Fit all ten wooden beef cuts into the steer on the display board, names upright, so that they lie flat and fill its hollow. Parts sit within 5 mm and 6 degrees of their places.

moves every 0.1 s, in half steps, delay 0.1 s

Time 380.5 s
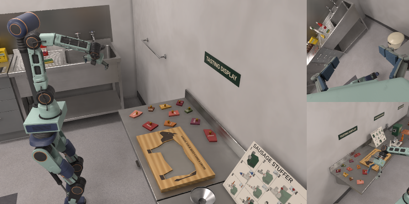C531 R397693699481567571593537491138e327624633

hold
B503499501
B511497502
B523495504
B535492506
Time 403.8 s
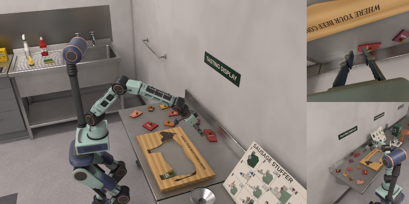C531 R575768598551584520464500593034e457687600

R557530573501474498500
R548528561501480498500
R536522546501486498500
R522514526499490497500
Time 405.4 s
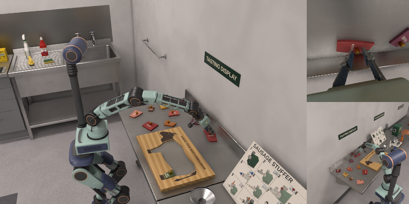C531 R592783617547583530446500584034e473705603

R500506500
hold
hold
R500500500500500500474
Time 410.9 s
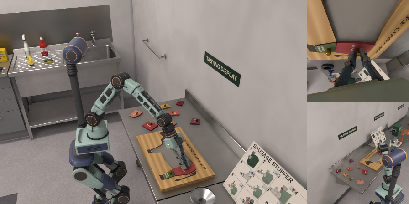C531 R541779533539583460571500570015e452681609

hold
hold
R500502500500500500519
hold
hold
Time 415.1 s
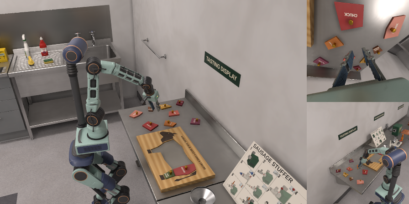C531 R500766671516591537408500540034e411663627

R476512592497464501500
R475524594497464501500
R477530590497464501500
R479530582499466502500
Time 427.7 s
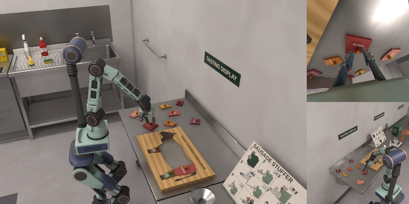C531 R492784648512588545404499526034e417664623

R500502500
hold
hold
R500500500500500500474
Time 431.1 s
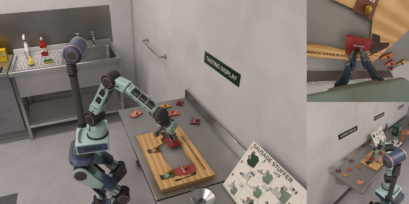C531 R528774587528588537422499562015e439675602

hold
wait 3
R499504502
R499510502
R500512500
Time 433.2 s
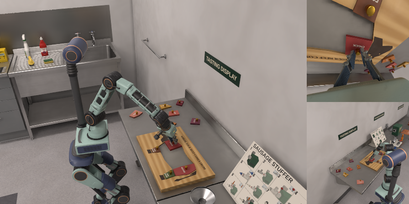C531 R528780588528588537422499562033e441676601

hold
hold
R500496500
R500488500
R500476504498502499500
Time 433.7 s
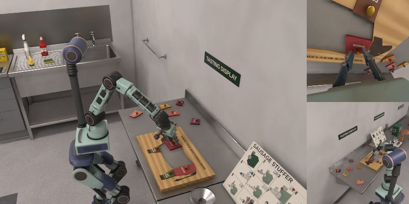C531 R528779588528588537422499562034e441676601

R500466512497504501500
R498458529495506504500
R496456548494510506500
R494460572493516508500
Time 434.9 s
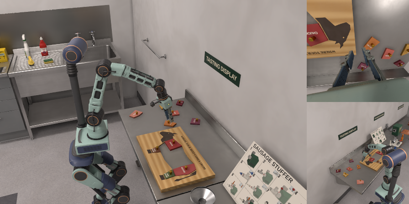C531 R525765638524596512454500589034e426666626

R492500601500526504500
R491500603501526503500
R490500604500526500500
R490500600501526498500
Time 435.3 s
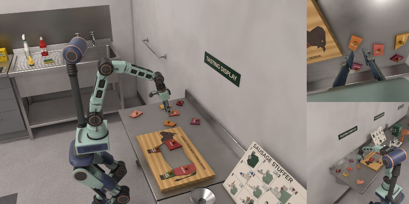C531 R523765658523597507470500595034e427667631

R490500600503524495500
R491502603502526492500
R492504601503526490500
R492514601503526490500
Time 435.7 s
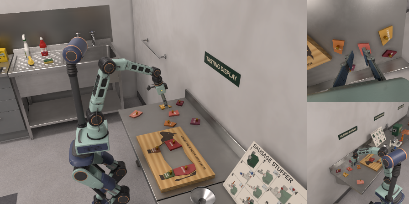C531 R521766680529596503488501599034e428668638

R489524602501526489500
R490532600501524489500
R489532593501522489500
R493528574500518491500
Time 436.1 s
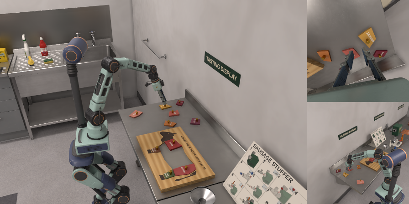C531 R518772704537593497509500600034e432673652

R494524556499514493500
R497516535500510496500
R498508515502504497500
R501504503
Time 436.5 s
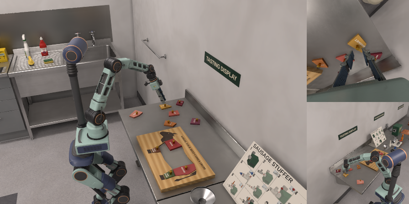C531 R518776713540591493517500599034e434676660

hold
R500500500500500500500
hold
hold
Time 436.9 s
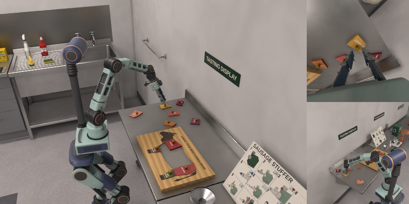C531 R518776713540591494516500599034e433676660

hold
R504508500
R508518498
R511526497
R508528498
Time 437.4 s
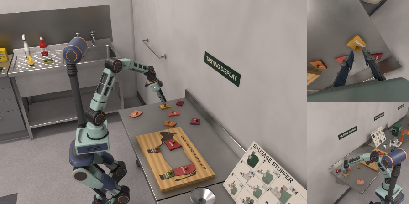C531 R519779713540591494516500599034e435677661

R505526498
R503522499
R501512498
R500506500
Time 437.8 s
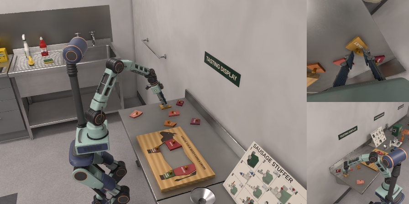C531 R520784713540591494516500599034e436678662

hold
hold
R500500500500500500474
hold
hold
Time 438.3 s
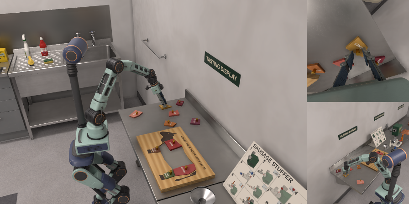C531 R520784713540591494516500599031e437679662

hold
hold
hold
hold
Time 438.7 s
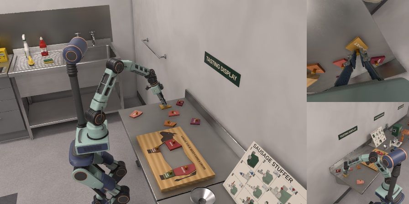C531 R520784713540591494516500599015e437679662

hold
R500490500
R501478498
R502462492500498500500
R504450484500494500500
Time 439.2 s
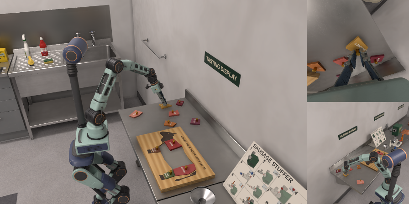C531 R520781712540591494516500599015e436678662

R507444467500488500500
R511442449500482500500
R515448428500476500500
R519458417500472500500
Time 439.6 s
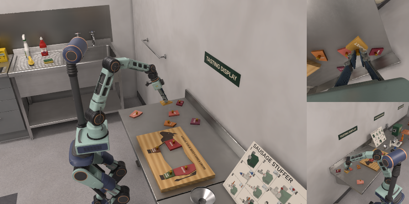C531 R523768701541591499502500600015e431671649

R520476411499470502500
R520488408499470502500
R518496407500468500500
R515498408500468500500
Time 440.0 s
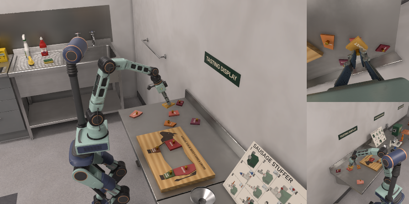C531 R526764684540591508482499598015e427668640

R512500408498468499500
R511500407498468499500
R505500404499468502500
R503500405499468502500
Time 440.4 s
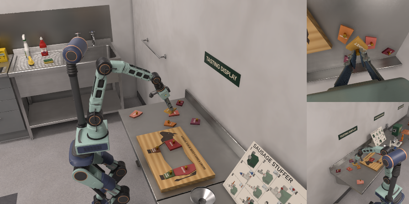C531 R529764660536591518457499590015e424666629

R501500404498466499500
R498500405498468499500
R494500405500468500500
R490500403500468500500
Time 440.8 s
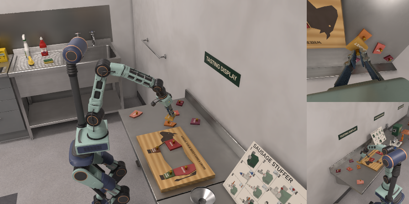C531 R528764639531591527436499577015e425666623

R487500401498468499500
R484500402497468501500
R481500402497468501500
R478502400500468500500
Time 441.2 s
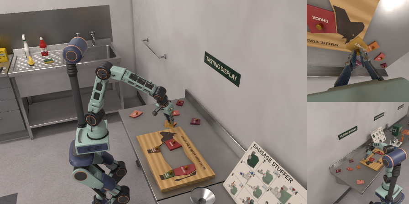C531 R525764617523592533419499559015e429668615

R477504402500468500500
R475508401500468500500
R473518400497468501500
R471528404497470501500
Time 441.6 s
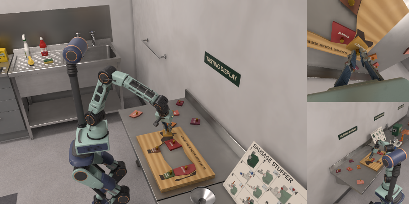C531 R519766595514591538408499538015e435672606

R475534417500474500500
R480532434500480500500
R488526456498486499500
R494520478498492499500
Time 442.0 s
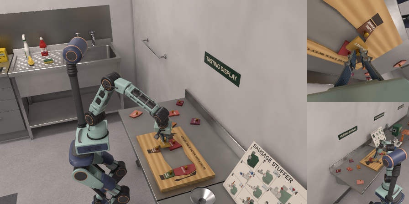C531 R515772581508591540403499524015e439676598

R498512492
R499508497
hold
hold
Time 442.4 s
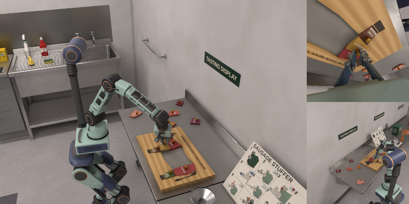C531 R514775579508592539402499521015e440678596

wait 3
R502502501
R502504501
R502508501
R500510500
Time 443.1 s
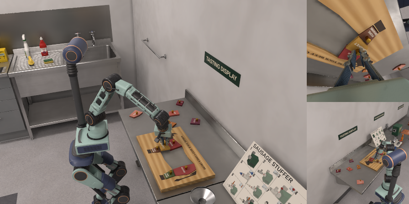C531 R515776579508592539402499522015e441678596

R500514500
R500514500
R499512502
R498508503
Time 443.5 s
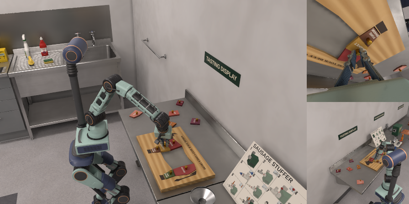C531 R515779579508592539402499522015e442678596

R498504503
R499502502
hold
hold
R500500500500500500519
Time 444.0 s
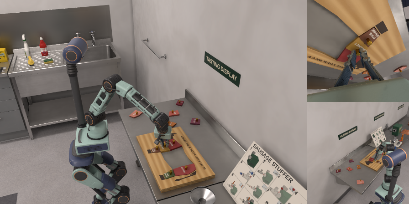C531 R514779580508592539402499522015e441678596

hold
hold
hold
hold
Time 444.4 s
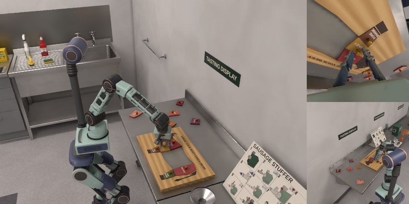C531 R514779580508592539402499522034e441678596

hold
R500496500
R500488500
R502476505
R503466511
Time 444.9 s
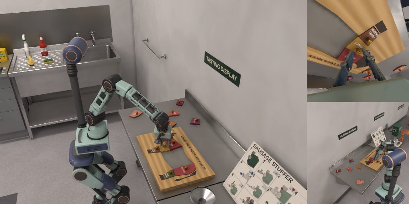C531 R515777580508592539402499522034e441678596

R505458528502500501500
R508456548
R511462570502500501500
R515474588503502499500
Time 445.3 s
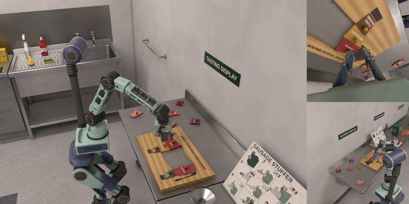C531 R516768590508591540402499522034e438674602

R518484599504502500500
R516494603504500500500
R519500605504500497500
R519500605504502497500
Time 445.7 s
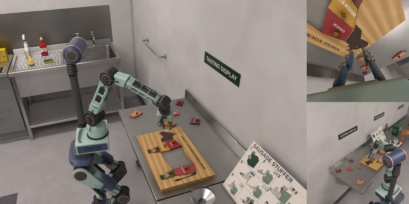C531 R520766613509590542403499523034e436671609

R517500604
R517500604504502500500
R517500604
R519500605504500497500
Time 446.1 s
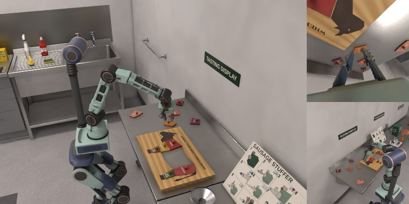C531 R524766633510589544403499524034e436671614

R518502602504500497500
R517504604505502498500
R519512605
R519522605504502497500
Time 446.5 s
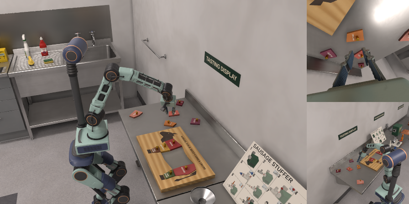C531 R528767656511588546403499525034e438671619

R516528598504502497500
R515530591
R513528574503502499500
R509524553
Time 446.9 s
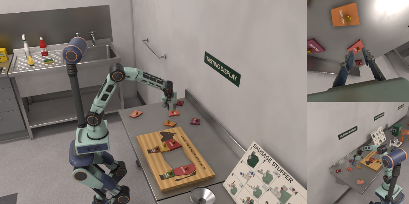C531 R532774679512587547403499526034e446675625

R506514531
R502508513501500498500
R501506503
hold
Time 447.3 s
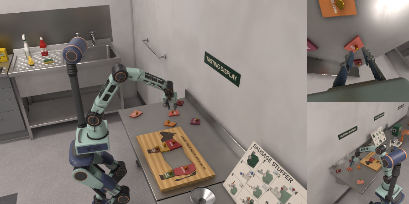C531 R532776683512587548403499526034e448676626

hold
hold
R503508504
R507516508
R509526512
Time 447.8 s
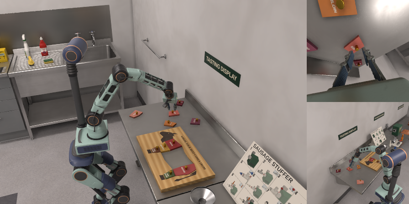C531 R533778684513587548403500526034e449677627

R508530511
R505528507
R501520503
R499512502
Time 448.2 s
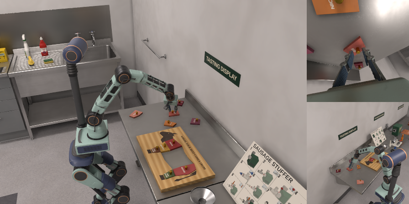C531 R534784686512587548403500526034e453679627

R500506500
hold
hold
R500500500500500500474
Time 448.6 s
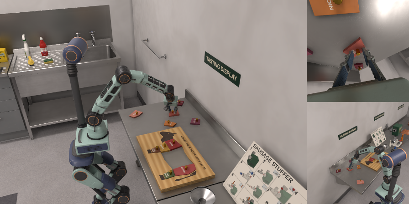C531 R534785686513587548403500526034e453680627

hold
hold
hold
hold
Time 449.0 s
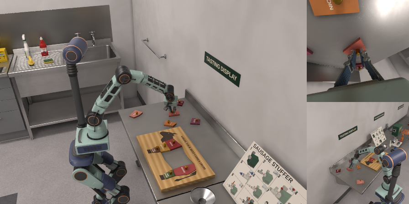C531 R534785686513587548403500526015e453680627

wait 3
R500490500
R500478500
R500462496500502500500
R500452491500506500500
